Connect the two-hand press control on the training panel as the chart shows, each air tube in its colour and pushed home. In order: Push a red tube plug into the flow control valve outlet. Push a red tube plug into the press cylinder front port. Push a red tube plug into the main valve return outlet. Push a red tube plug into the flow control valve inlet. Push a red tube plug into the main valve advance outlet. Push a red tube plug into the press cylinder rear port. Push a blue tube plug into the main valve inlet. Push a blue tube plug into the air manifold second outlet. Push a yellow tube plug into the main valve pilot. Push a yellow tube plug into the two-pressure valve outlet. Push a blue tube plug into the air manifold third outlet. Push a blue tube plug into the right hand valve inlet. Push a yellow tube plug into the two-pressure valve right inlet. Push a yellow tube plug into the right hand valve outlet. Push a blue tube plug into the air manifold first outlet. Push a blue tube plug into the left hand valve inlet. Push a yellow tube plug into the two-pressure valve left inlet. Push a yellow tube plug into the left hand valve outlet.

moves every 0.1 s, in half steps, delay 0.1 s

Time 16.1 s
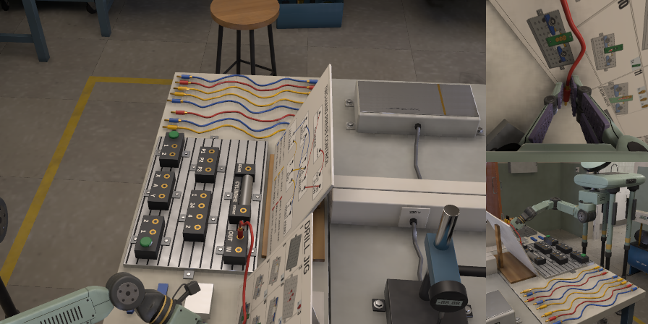C543 R488796426579559482541429443012e356759403

R497496503
R492488509
R488470523501502502500e498468504
R482448538504506505500e506452508
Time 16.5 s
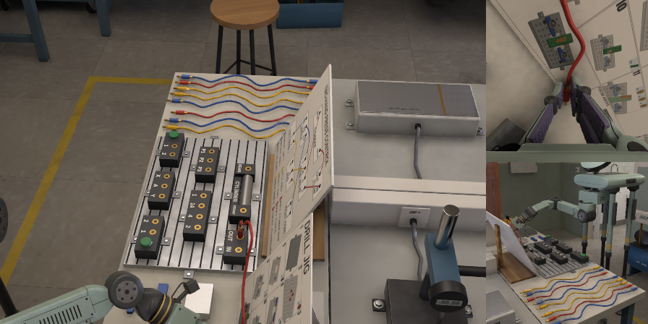C543 R487794428579559482541429443012e355756403

R480430555511514507500e520444512
R483420574518520509500e539436520
R487428591522522508500
R486442609527522501500
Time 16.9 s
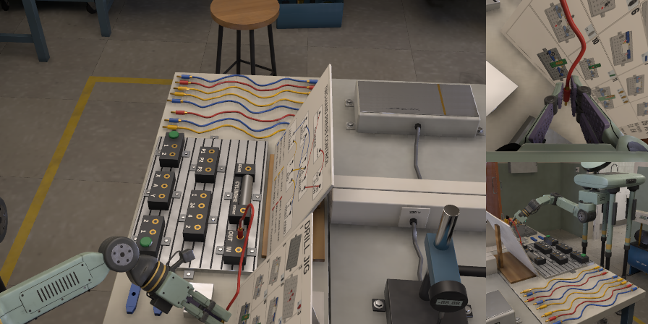C543 R483779441574565480537437432012e362743407

R485464621531518493500
R486482628533514483500
R485492631532512479500
R485494631531512475500
